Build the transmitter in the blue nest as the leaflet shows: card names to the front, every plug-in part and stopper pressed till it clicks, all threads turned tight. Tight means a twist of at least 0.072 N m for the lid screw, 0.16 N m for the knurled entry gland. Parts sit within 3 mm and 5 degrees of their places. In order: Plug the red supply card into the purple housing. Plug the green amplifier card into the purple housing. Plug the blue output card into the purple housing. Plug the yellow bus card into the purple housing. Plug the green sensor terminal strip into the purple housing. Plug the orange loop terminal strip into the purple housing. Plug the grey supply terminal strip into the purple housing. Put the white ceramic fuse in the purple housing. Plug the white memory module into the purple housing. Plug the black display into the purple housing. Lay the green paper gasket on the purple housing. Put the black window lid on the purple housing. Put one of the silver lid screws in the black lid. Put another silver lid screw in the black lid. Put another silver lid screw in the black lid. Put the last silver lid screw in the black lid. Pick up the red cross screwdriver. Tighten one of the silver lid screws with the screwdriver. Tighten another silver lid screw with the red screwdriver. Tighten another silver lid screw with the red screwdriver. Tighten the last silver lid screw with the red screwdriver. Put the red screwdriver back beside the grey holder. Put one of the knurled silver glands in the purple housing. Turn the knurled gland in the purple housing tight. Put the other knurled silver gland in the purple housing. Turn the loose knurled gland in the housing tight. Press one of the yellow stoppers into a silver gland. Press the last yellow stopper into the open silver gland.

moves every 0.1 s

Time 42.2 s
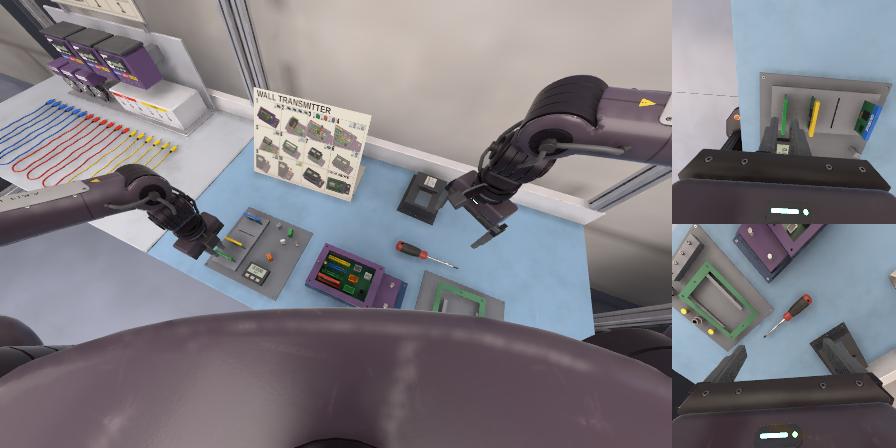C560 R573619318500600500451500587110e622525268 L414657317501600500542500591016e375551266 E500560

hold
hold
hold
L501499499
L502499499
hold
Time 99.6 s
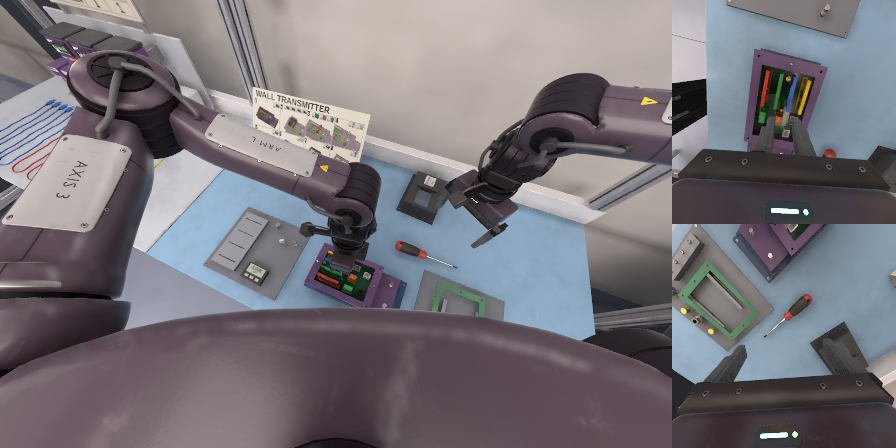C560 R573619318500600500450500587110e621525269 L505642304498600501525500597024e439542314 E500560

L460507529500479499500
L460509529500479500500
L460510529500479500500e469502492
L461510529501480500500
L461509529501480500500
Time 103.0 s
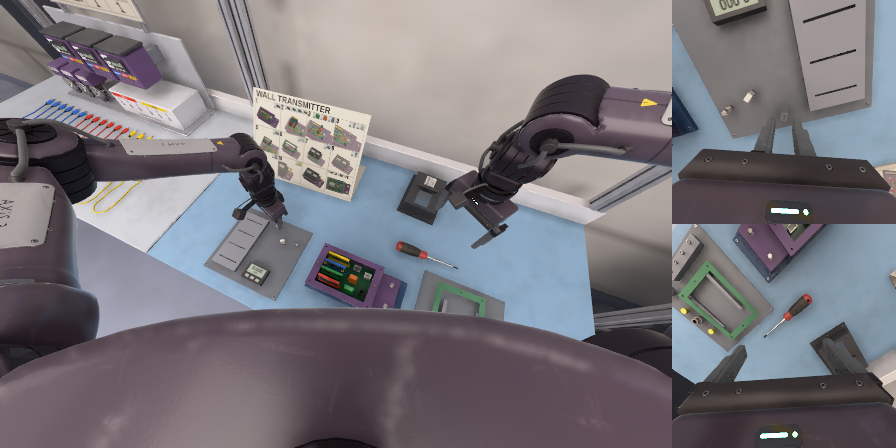C560 R573619318500600500450500587110e622526268 L452664346500600500428500570024e405555303 E500560

L499518499
L499514500
L499507499
L499501498500500500500
L500499498
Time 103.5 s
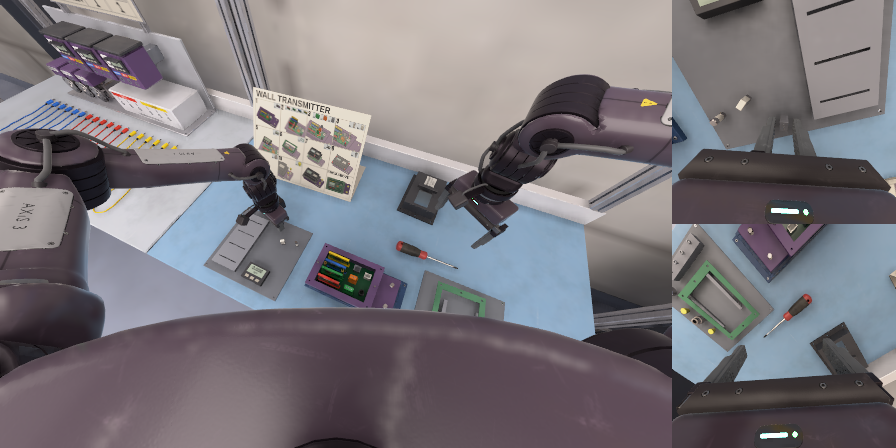C560 R573619318500600500450500587110e622525268 L452671346500600500429500570024e407558304 E500560

L500499499500500500476
hold
hold
hold
hold
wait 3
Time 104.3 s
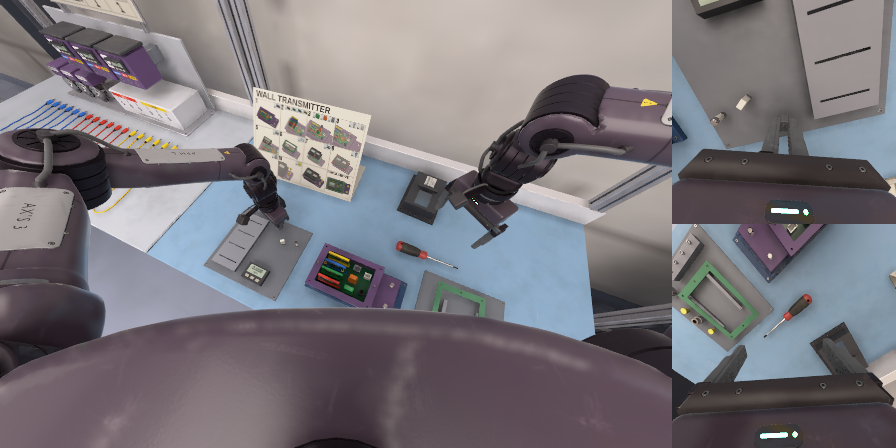C560 R573619318500600500450500587110e622525268 L452671346500600500429500570011e407558304 E500560

L499492499
L500483498500501500500e498490500
L503475497500504500500e498485500
L508471493500508500500e500483502
L521471486500514500500
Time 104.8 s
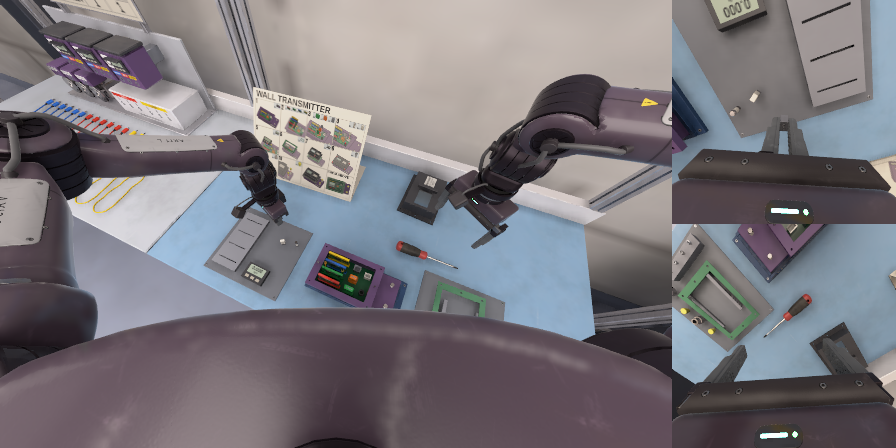C560 R573619318500600500450500587110e622525268 L455659344500600500435500576011e405552303 E500560

L533475478500520500500
L541480474500522500500
L544484472500522500500
L544485472500522500500
L544486472499522500500e531490513
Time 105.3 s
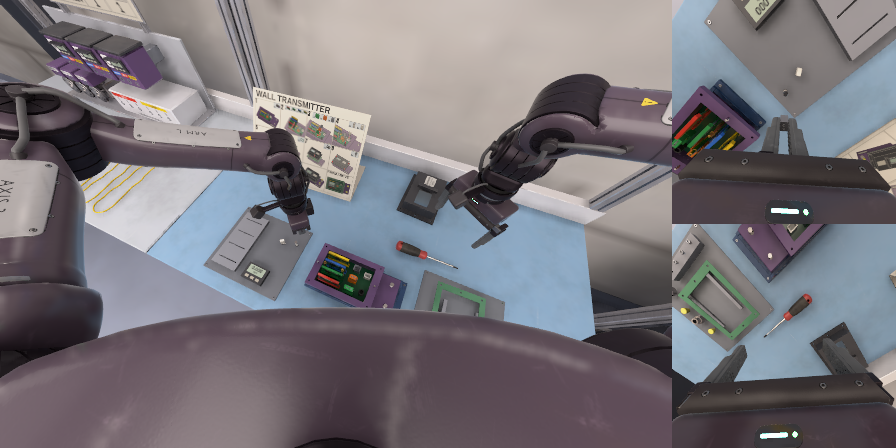C560 R573619318500600500450500587110e622525268 L477649330500600500472500596011e413547308 E500560

L543486472499522500500
L543486472500522500500
L543486471500522500500
L543486471500522500500
L543487472500522499500
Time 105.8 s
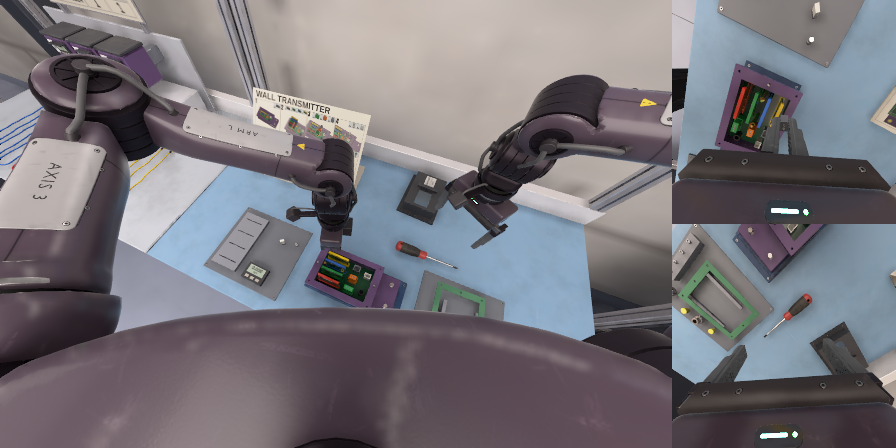C560 R573619318500600500451500587110e622525268 L502642315500600500514500599011e432543313 E500560

L543490472500521499500e542494503
L536500476500519500500
L528512481500517500500
L515525489500510499500
L504532496500503499500
